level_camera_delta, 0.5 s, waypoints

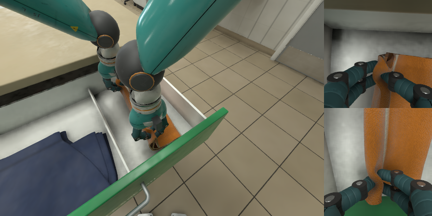R -31 351 159, 0 100 0, 82 0 57, 1, tips 0 -12 144, 12 7 145, -12 7 146. L -169 351 362, -16 95 25, 83 -1 56, 1, tips 0 12 145, 12 -6 147, -12 -7 146. Base. Head 0 54. Camera 423, 0 81 58, 100 0 0

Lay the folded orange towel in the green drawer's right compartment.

R480528486500500500499t500522488i500486493m500483491 L480529487495500497499t500475486i500521490m500519490 B500500500 E500499
